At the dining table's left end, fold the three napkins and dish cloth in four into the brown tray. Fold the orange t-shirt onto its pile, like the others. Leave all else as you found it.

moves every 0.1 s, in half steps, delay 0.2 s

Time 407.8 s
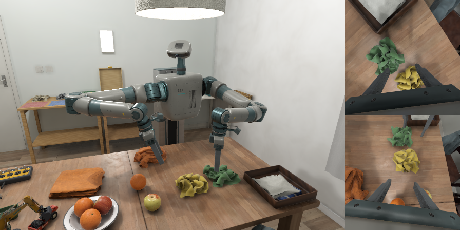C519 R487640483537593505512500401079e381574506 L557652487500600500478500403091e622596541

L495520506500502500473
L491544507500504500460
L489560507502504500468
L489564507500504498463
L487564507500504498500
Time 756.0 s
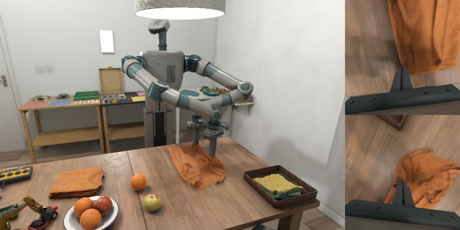C519 R559662531503600502419503441002e478563534 L543674594503600501405503470002e620576597

R452480464505528491500 L484488496503500490500
R449482468507528489500e429490466 L484490496503500490500
R449486472505528489500e425496469 L486492496503500490500
R450494478505526491500e432496474 L484496498503500490500
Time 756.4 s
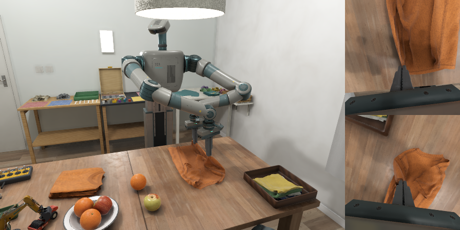C519 R553659525508600504412509454002e465562527 L541672593508600503405508471002e615577592

R451500484503524492500e436506481 L484498498503500490500
R453506487503522492500e437510485 L486500498503500492500
R455510489503520492500e441512487 L486502498501500492500
R457516489503520490500 L486504496501500492500
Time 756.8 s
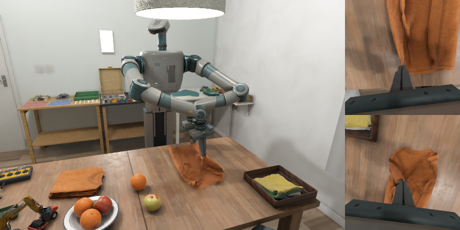C519 R544658521515599504406515468002e453561523 L539672593513599505405514471002e609578587

R459520489503522492500 L486504498503500490500
R463520490503522492500 L488504499503500490500
R465520492501520492500 L488506499503500492500
R468522494501518492500 L488508497501500492500
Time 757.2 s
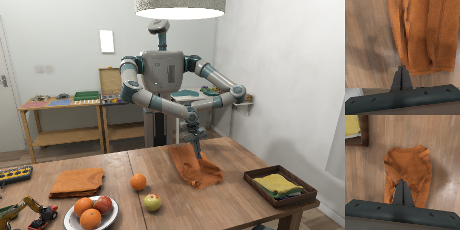C519 R537661519520598504404521481002e443564521 L537672592518598506406519471002e604580583

R470522495501516492500 L488508499503500492500
R472524495501516494500 L490508499503500492500
R472526497501516494500 L490510499503500494500
R474530497499514494500 L490512499501500494500
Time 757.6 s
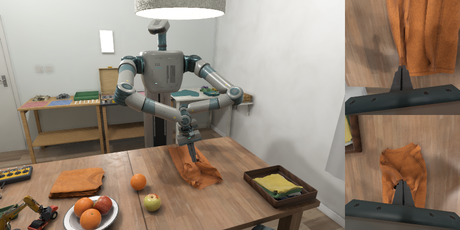C519 R531665517525597502404525492002e435567521 L535674592523597508407524471002e599582580

R476530499499514494500 L492514499501500492500
R480532500501514494500e477524507 L492514499501500492500
R482532502501514494500e483520506 L494514499503500494500
R488522501e489514505 L496510502500500496500
